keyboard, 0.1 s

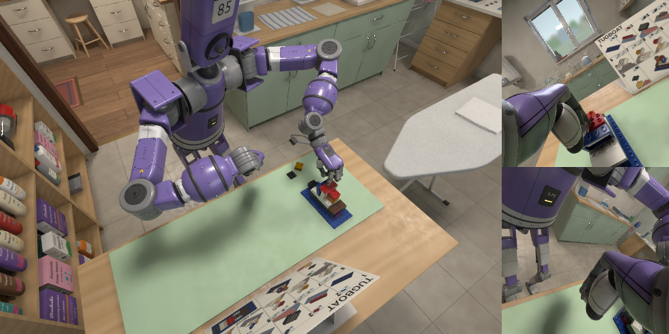R -22 728 546, 0 100 0, 30 0 95, 0, tips 22 44 81, 17 48 125, 6 43 74, -10 40 66. L 256 739 502, 13 94 -32, -51 34 79, 0, tips 21 -44 80, 17 -48 125, 6 -44 75, -10 -40 67. Base. Camera 1729, -3 79 62, 100 3 0

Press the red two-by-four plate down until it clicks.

-
